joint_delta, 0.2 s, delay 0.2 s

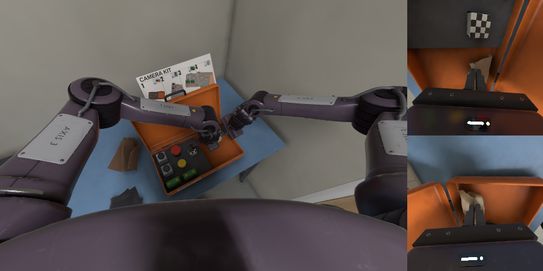R joints 81 40 -112 91 -41 -3 20, 522 -122 82, 17 32 -93, -85 -42 -30, 3. L joints 82 3 -116 85 -57 -27 105, 482 -47 80, 36 -5 -93, 85 42 31, 3. Torso joints 880. Base. Head -3 58. Camera 126 -5 725, 52 -2 -85, -5 -100 0

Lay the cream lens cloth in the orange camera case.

R479548467550575460469501 L468458481496488438540502 B500500500 E500500
